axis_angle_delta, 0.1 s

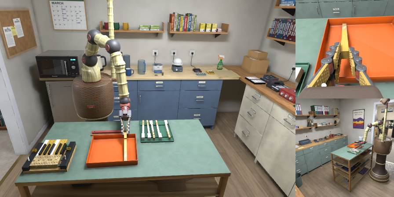R 610 304 74, 90 0 -44, 1 -100 1, 17. Base. Camera 1715 334 853, -90 10 -42, 10 99 2

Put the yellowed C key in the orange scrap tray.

position: 0.0 0.0 -1.9; rotation: 0.00 1.00 0.00 15.7; gripper: 0.8
base: 0.0 0.0 0.0
